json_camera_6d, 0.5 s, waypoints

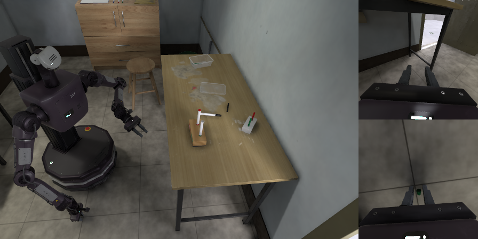R -697 696 1526, -1 70 71, 4 71 -70, 23. L -233 90 1398, 76 64 -12, -58 57 -59, 36. Base. Camera 1614, 3 -71 -71
{"right": {"position": [-0.697, 0.696, 1.526], "rotation": [0.999, -0.020, 0.038, 0.041, 0.709, -0.704], "gripper": 0.023}, "left": {"position": [-0.233, 0.090, 1.398], "rotation": [0.310, -0.516, -0.798, -0.575, 0.567, -0.590], "gripper": 0.036}, "base": [0.000, 0.000, 0.000]}

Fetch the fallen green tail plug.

{"right": {"position": [-0.697, 0.700, 1.529], "rotation": [0.999, -0.021, 0.040, 0.043, 0.708, -0.705], "gripper": 0.000}, "left": {"position": [-0.233, 0.090, 1.397], "rotation": [0.310, -0.516, -0.799, -0.575, 0.567, -0.590], "gripper": 0.036}, "base": [0.000, 0.000, 0.000]}
